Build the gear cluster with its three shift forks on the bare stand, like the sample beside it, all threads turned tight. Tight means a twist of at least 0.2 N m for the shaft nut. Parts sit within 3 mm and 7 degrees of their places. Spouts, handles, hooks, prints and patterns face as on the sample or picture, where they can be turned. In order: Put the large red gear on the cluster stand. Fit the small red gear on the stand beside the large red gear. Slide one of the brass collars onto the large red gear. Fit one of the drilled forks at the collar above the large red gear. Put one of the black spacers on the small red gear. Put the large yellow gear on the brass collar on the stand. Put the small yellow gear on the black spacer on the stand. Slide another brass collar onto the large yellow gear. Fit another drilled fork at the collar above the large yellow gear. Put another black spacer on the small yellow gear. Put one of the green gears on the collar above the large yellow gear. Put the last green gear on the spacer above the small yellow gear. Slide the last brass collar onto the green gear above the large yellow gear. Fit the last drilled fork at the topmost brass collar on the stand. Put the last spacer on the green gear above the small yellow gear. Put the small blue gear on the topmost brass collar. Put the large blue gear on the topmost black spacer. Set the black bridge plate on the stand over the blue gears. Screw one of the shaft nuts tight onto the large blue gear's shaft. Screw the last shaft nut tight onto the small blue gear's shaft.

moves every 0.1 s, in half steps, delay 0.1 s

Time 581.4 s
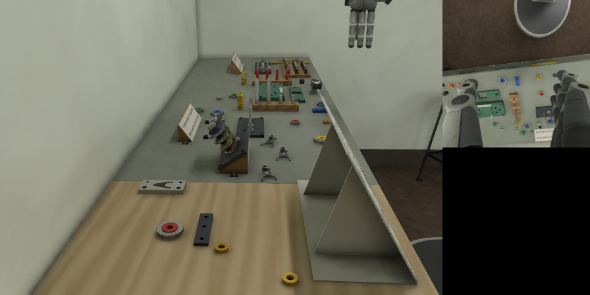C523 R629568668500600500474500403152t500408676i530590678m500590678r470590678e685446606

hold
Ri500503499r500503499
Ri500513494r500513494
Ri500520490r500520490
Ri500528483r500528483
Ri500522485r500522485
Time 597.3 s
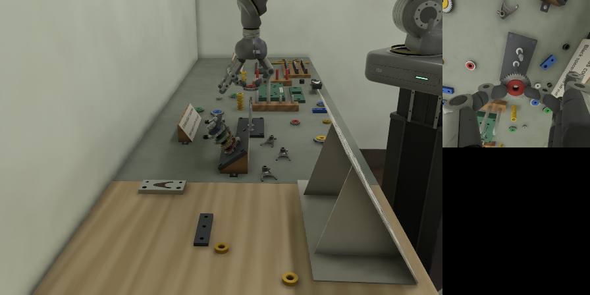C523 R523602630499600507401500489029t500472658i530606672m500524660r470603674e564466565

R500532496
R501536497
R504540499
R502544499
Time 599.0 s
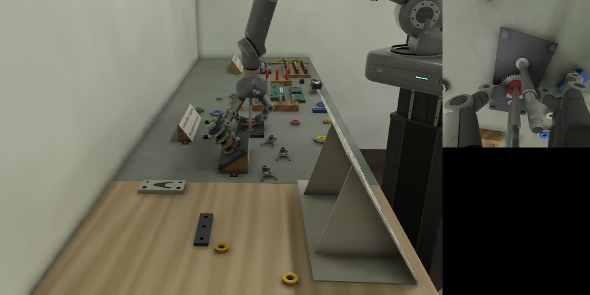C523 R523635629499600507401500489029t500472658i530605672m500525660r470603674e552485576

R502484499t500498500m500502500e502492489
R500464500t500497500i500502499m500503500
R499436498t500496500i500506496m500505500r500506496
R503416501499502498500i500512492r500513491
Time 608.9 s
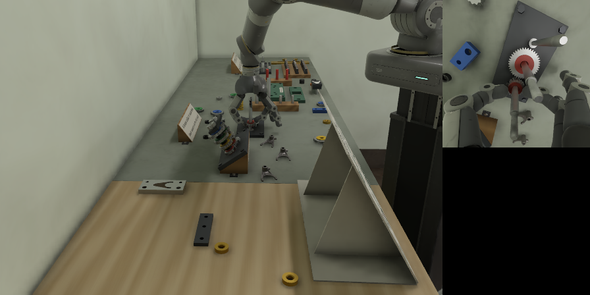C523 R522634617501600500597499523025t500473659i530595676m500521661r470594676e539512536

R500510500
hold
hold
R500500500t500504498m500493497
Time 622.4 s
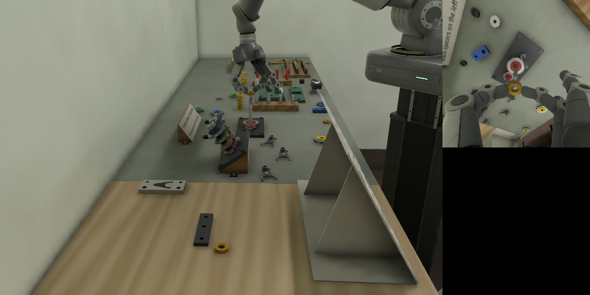C523 R523608630506599489590500544022t500474659i530595676m500519661r470595676e543496552

R501536502
R501540502
R500542500e488532507
R499546498e487534505
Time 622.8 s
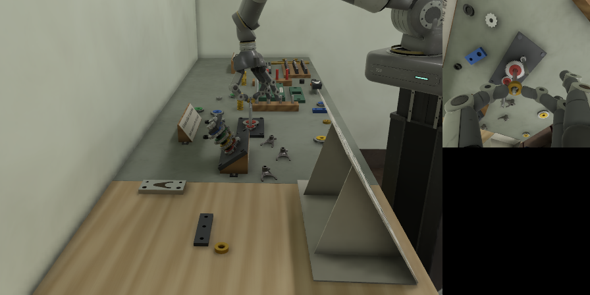C523 R523616630506599488590500544022t500474659i530595676m500519660r470595676e540501554

R500554500500500500500e488536507
R500558500e488538509
R502554499e490536508
R502544499
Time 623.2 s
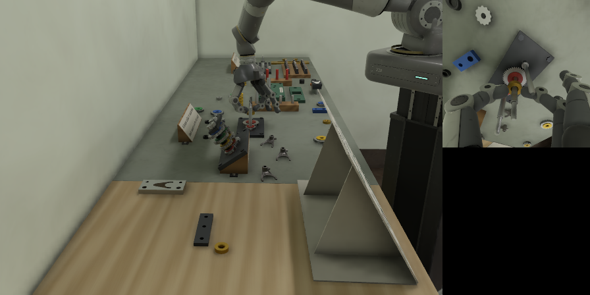C523 R523629630506599488590500544021t500474659i530595676m500518660r470595676e538510556

R500528500
R500516500
R500508500
hold
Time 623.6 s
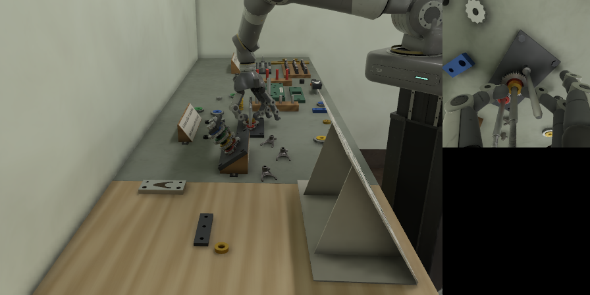C523 R523633630506599488590500544021t500474658i530595676m500519660r470595676e537512556

hold
R500500500t500504498m500494497
R500496500t500500501m500499500
R500482500t500498500m500502500
R500464500t500497500m500503500
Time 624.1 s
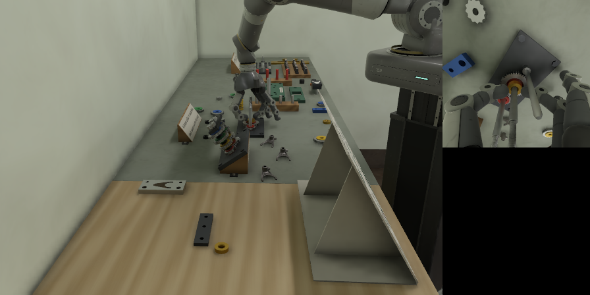C523 R523633630506599488590500544021t500474659i530595676m500518660r470595676e538511556

R499440498t500494499i500505497m500508500r500505497
R500420496t500497499i500517491m500507500r500516491
R503412481500498500500i500523486r500517491
R503418458502494499500t500501500i500519488r500516490
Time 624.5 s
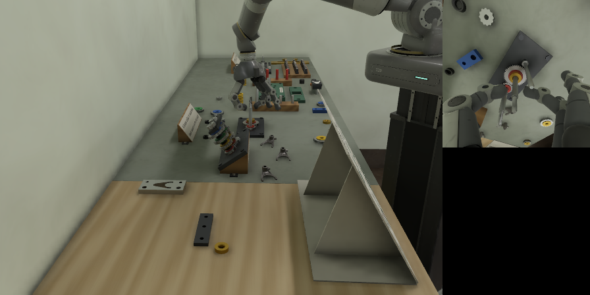C523 R523618629505599489590500544032t500470658i530605671m500525660r470604671e541500552

R502448428504490500500i500514490r500514490
R502480407506488500500i500508493r500512491e523472405
R505504397506486500500i500505496r500509493e524486398
R505514397506486500500i500504497e529490403
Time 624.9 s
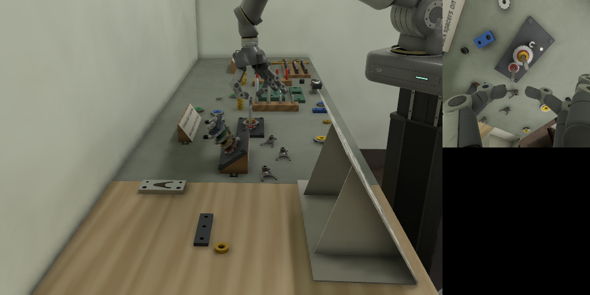C523 R524609613505600493586499550033t500471658i530621660m500527660r470622659e547492532

R504516400507488502500e533494408
R503518398505488502500i500503497e537496408
R505520397505486502500
R505520397507486502500
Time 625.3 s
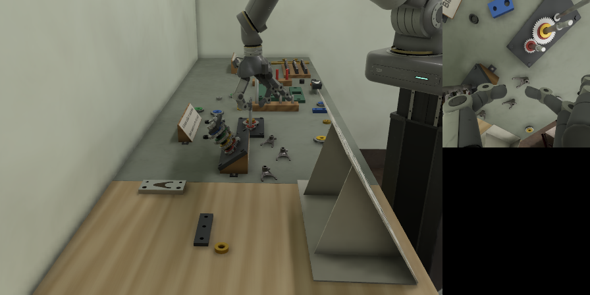C523 R525613590504600499581497559032t500471658i530625657m500527660r470625657e555491512

R505520397507488502500
R506520399505488502500
R504520400505486502500
R504520400505486502500
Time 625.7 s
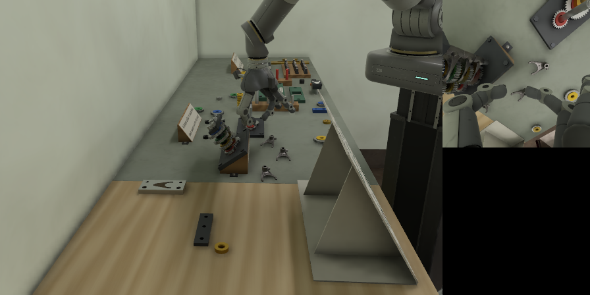C523 R526617568502600504575495566032t500471658i530625657m500527660r470625657e567492493

R506520399505486502500
R506520399505488502500
R504524402506488504500
R503530409506488504500e562530444
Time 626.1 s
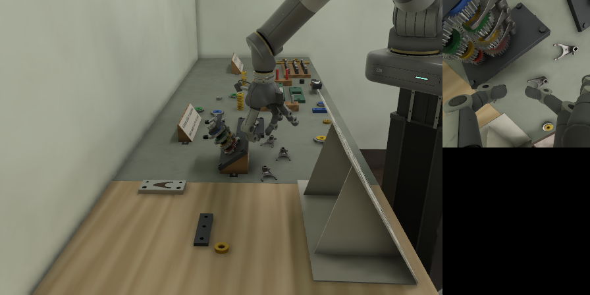C523 R527622546500600509568493573032t500471658i530625657m500527660r470625657e582495478

R503538432503490503500e540536459
R502546456501494502500
R501540480
R500526494
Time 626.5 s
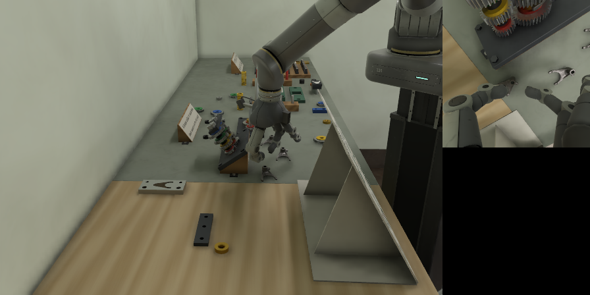C523 R527631532497599512563492577032t500471658i530625657m500527660r470625657e588503471

R500512500
hold
hold
hold
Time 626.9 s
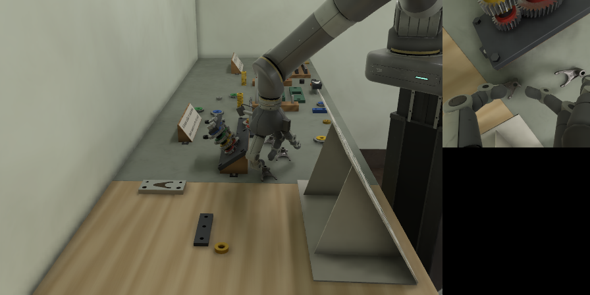C523 R527633532497599511563493577032t500471658i530625657m500527660r470625657e587504472

R500500500
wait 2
R500510500500506500500t500505500m500495500
R499518503500510500500
R499518503500508500500t500505500m500495500
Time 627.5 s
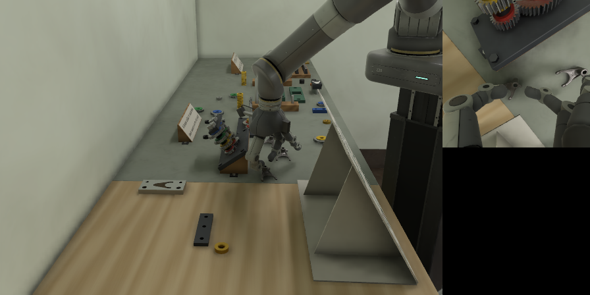C523 R527635532497599512566493575026t500474658i530625657m500523660r470625657e586506471

R499512503t500504500
R500506500t500500499i500499501m500497498
Rt500501500i500500501m500499500
Rt500500499i500499501m500496499
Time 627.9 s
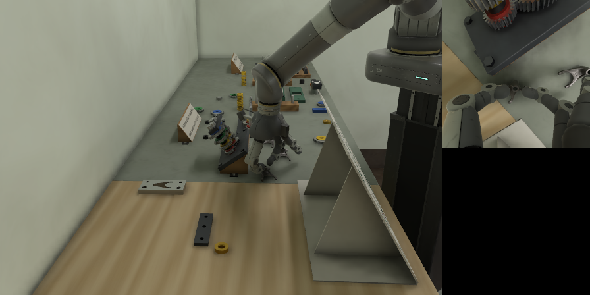C523 R527637532498599512567493574021t500476658i530625657m500520659r470625657e585507471

Rt500503498i500495504m500493497r500496503
Rt500504500i500499500m500497500r500500499
Rt500504500i500503497m500497501
Rt500504501m500498502
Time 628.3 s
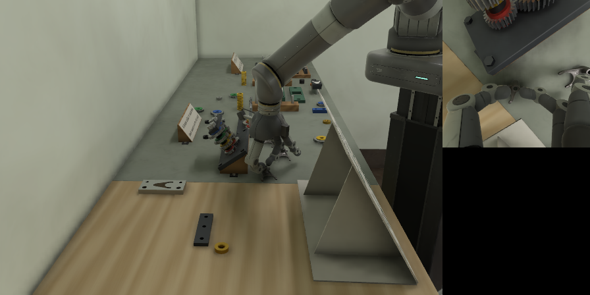C523 R527637532498599512567493574013t500479657i530618662m500516659r470619662e585507471

Rt500504501m500496501
Rt500504500m500495500
Rt500504500m500495500
Rt500500499m500498499r500505495
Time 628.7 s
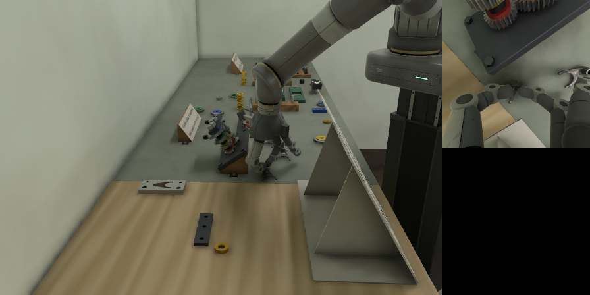C523 R527637532498599512567493574008t500482658i530621661m500513661r470619662e585507471

Rt500502498i500502498m500495497r500503497
Rt500505497i500498502m500491495r500499501
Rt500506496i500494505m500491494r500496504
Rt500507497i500493506m500490495r500494504
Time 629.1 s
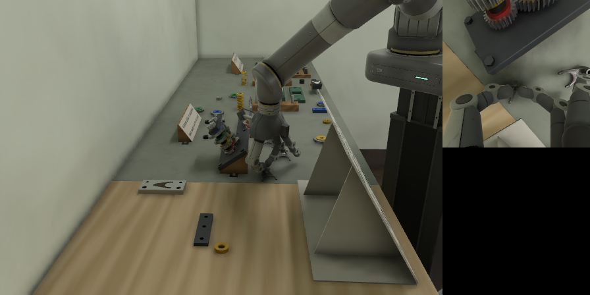C523 R527637532498599512567493574007t500482658i530618663m500513660r470617664e585507471

R500498500i500492506r500493505
R501494502i500494504r500492505
R500482504t500507496i500495503r500492505
R498468511i500496503r500493505
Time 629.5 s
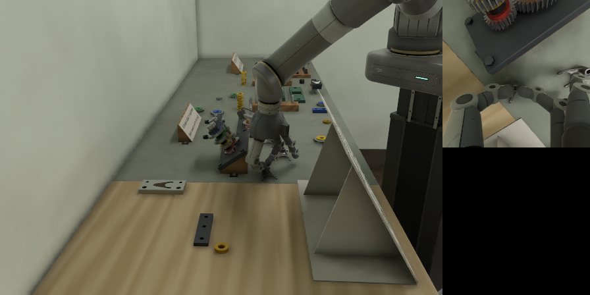C523 R527635533497599512567493574007t500482659i530609669m500512660r470607670e586505472

R499456537500502500500i500494503r500493504
R500450565497506499500r500496502
R499456584496508500500i500498501r500501499
R497466596496508500500i500495502r500499500
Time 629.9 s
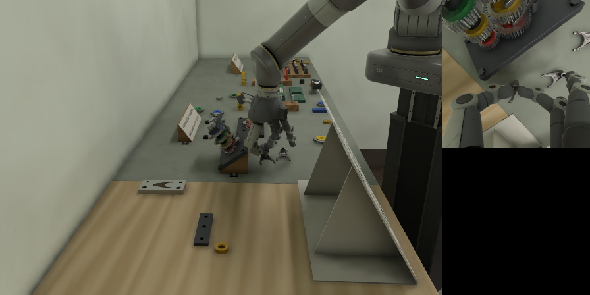C523 R527625545498599510570494571007t500482659i530603672m500512660r470602673e580497478

R496470600496508500500i500494503r500497501
R496468600497508499500e444482561
R498468600498508501500i500495502r500496502e449484561
R498468600498508501500r500496502e451482567
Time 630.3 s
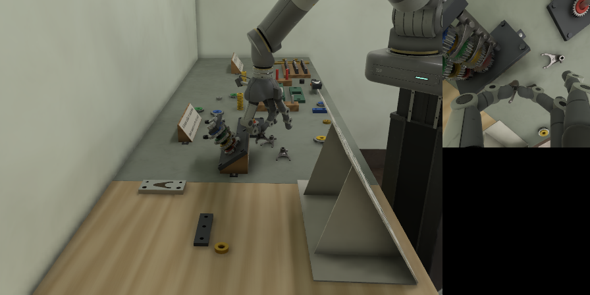C523 R526618567498600507574496567007t500482659i530598675m500512660r470599675e568492492

R498468600496508501500e451482573
R498468600496508501500
R498468600497508499500
R497470598497508499500
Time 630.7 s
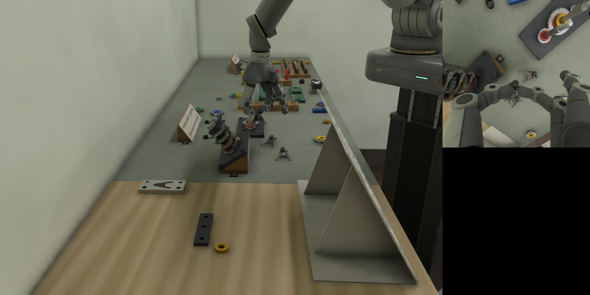C523 R526611589498600505578498563007t500482659i530595676m500512660r470596676e558489509

R496470598496508501500
R496470600496508501500
R497476602496508501500
R497482602496508501500
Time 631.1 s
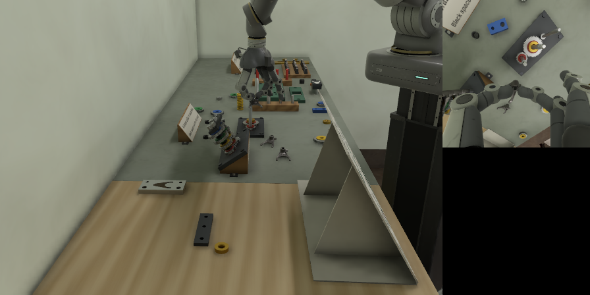C523 R525605612498600501582501558007t500482659i530595676m500512660r470596676e550487528

R497488602496508501500
R498494600498508501500
R499500586499508503500
R499504569499506503500e485522562
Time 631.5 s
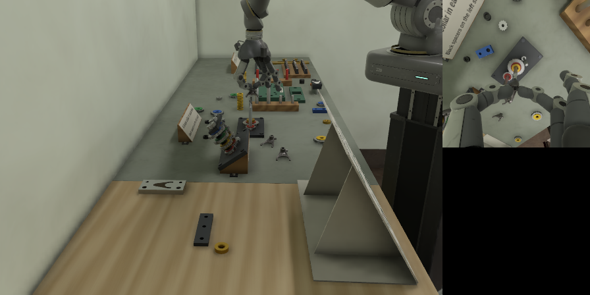C523 R525604633497600499585503553007t500482659i530595676m500512660r470596676e545490547

R500504545e490520540
R500502528501502502500
R500500511
hold
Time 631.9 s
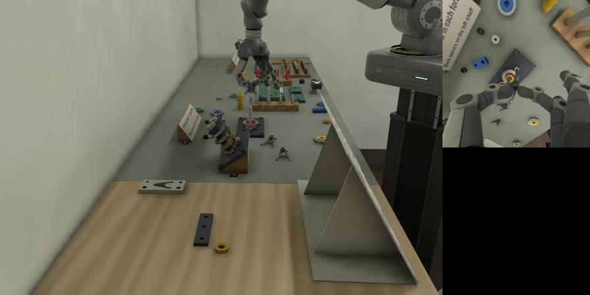C523 R525604640496600498586504551007t500482659i530595676m500512660r470596676e544493554

R499500498500500500500
hold
R500500500
hold
hold
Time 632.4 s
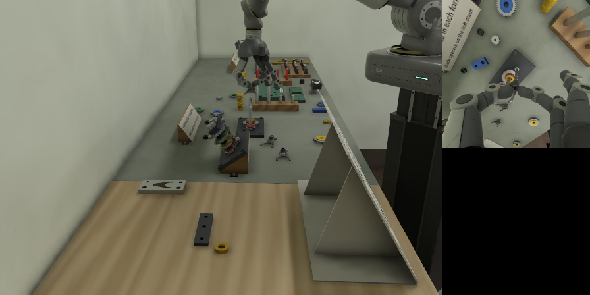C523 R525605640496600498586504551007t500482659i530595676m500512660r470596676e544493554

R500510500499500503500
R502520499
R502524499
R500524500
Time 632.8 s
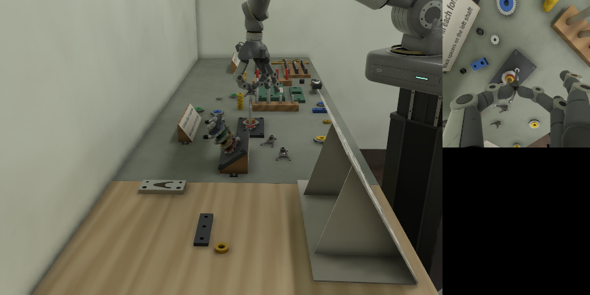C523 R525608640495600498586505551007t500482659i530595676m500512660r470596676e543494555

R500532500
R500540500
R500548500
R500552500501498502500
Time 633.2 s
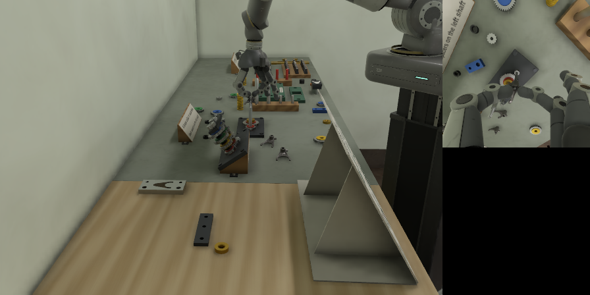C523 R525617640496600498586505551007t500482659i530595676m500512660r470596676e541499557

R500552500
R501548502
R501536502
R501526502500500500500
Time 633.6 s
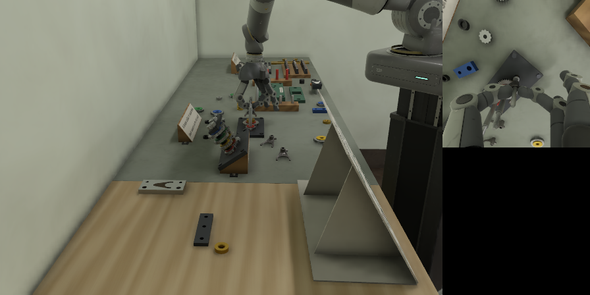C523 R524627640495600498585506552007t500482659i530595676m500512660r470596676e539505559

R500518500
R500516500
hold
R501502502
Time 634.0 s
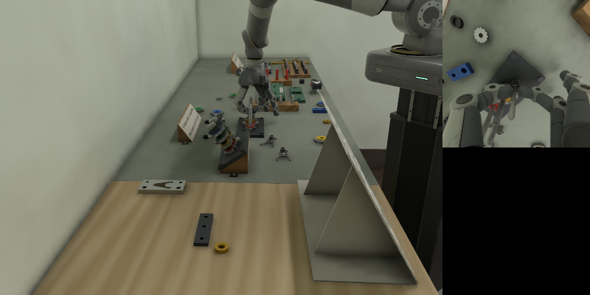C523 R524630640495600498585506552007t500482659i530595676m500512660r470596676e539507560

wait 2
Rt500504498m500495498
R501494502t500500499m500499500
R501480502t500498500m500502500e502494493
R500462500t500497500m500503500
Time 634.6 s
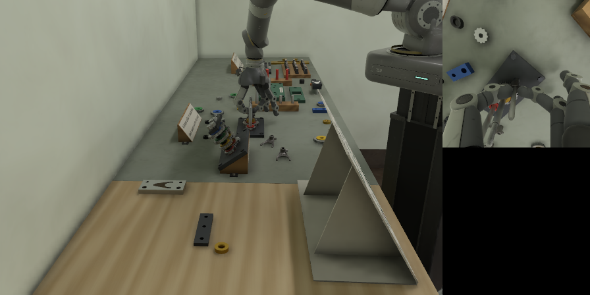C523 R524629640495600498586506552008t500481659i530595676m500512660r470596676e539507559

R499438498500498500500t500496500m500505500
R494420500500494500500t500493500i500508496m500509500r500508496
R478434504499482498500t500491500i500517491m500512500r500517491
R462460508499470498500t500493500i500517490r500522486
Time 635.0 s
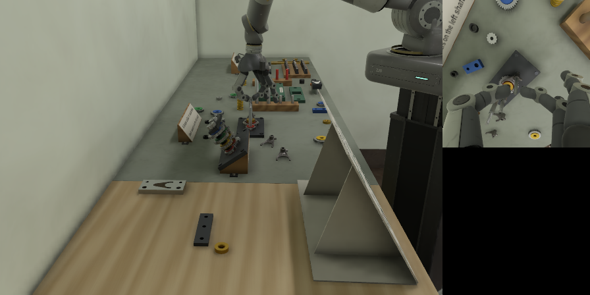C523 R523614641495600498582505557023t500475659i530602673m500521660r470603673e542498557

R456486509499464498500t500496499i500516489r500519487
R456500509501464497500i500514489
R458508508502464499500r500509492
R458512508500464500500r500505496
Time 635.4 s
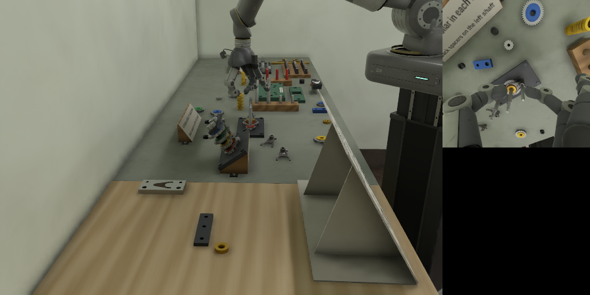C523 R513613642498600497563504578032t500471658i530621660m500527661r470619662e542499561

R459512510500464500500i500504497r500505496
R458512508502464499500
R458512508502464499500r500504496
R458512508503464501500r500502498
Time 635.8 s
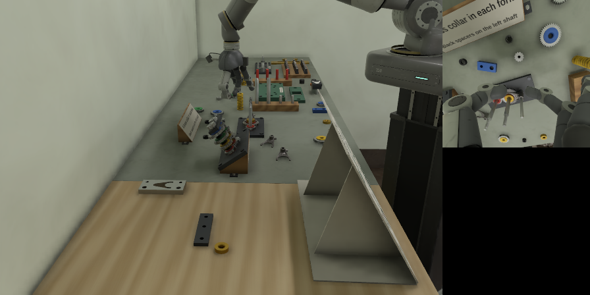C523 R504616644500600497539503592033t500471658i530625657m500527661r470623658e541503566

R459510510503464501500
R458510508500464500500
R456512509501464502500
R458512508503464501500e494528517
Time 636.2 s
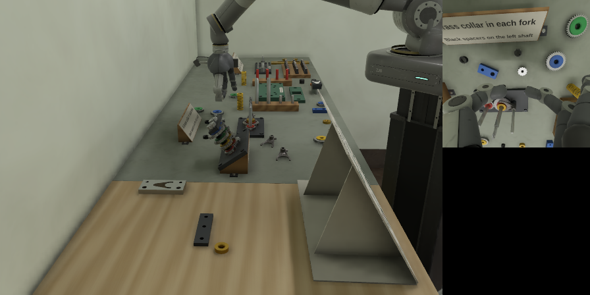C523 R494618646500600498512502599033t500471658i530625657m500527661r470625657e541507571

R460514507503464501500
R458518508503464501500
R461532509503466501500
R462544508501470502500
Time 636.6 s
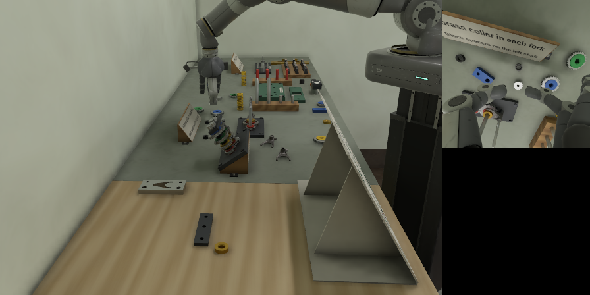C523 R485623648501600500484500599033t500471658i530625657m500527661r470625657e540515576

R474556504501480502500
R488560503501490502500
R498548501501496502500
R501530502
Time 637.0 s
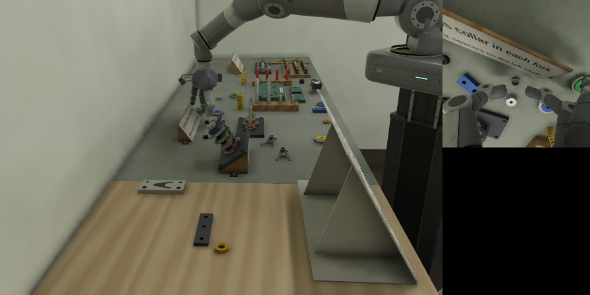C523 R481635649500600500473500596033t500471658i530625657m500527661r470625657e540525581

R500514500
hold
hold
R499498498
